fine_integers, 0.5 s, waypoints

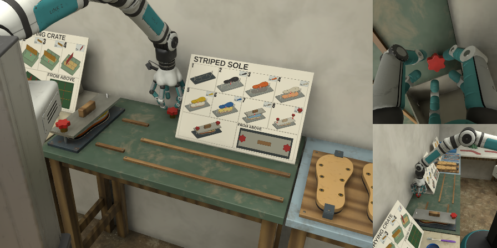R 667 -352 72, 11 -5 -99, -13 -99 3, 56, tips 0 -36 146, 34 -11 147, 21 29 146, -21 29 147, -34 -11 147. Base. Camera -644 -378 767, 85 -3 -52, -2 -100 1
66675,-35184,7150,30922,-1961,1745,5605,0,-3594,14645,3436,-1089,14664,2135,2920,14625,-2128,2899,14670,-3449,-1103,14676,0,0,0

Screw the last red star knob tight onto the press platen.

66642,-36203,3770,30850,-2159,1881,5708,0,-3634,14691,3378,-1098,14669,2140,2927,14620,-2121,2878,14668,-3452,-1138,14613,-17,-34,0
